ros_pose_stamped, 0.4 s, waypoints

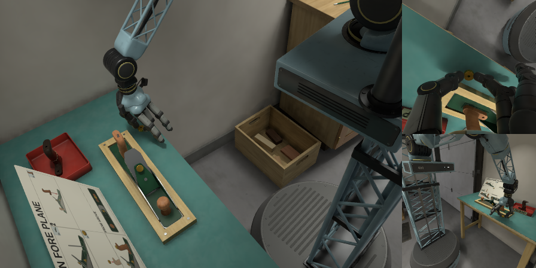R 627 396 41, -1 -1 -100, -93 -36 1, 19, tips 0 -23 175, 30 106 171, 0 20 178, -30 107 170. Base. Camera -190 749 923, 53 -41 -75, -68 -73 -8
pose: {position: {x: 0.6269, y: 0.3963, z: 0.0411}, orientation: {x: 0.823, y: -0.568, z: -0.003, w: 0.006}}
gripper: {position: 0.0193}
thumb: {thumb_x: 0.0000, thumb_y: -0.0227, thumb_z: 0.1753}
index: {index_x: 0.0303, index_y: 0.1059, index_z: 0.1707}
middle: {middle_x: 0.0000, middle_y: 0.0199, middle_z: 0.1776}
ring: {ring_x: -0.0303, ring_y: 0.1068, ring_z: 0.1702}
base: {forward: 0.0000, left: 0.0000, turn_left: 0.000}

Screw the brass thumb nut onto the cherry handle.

pose: {position: {x: 0.6269, y: 0.3963, z: 0.0611}, orientation: {x: 0.823, y: -0.568, z: -0.003, w: 0.006}}
gripper: {position: 0.0042}
thumb: {thumb_x: 0.0000, thumb_y: -0.0155, thumb_z: 0.1731}
index: {index_x: 0.0303, index_y: 0.0967, index_z: 0.1754}
middle: {middle_x: 0.0000, middle_y: 0.0098, middle_z: 0.1735}
ring: {ring_x: -0.0303, ring_y: 0.0993, ring_z: 0.1748}
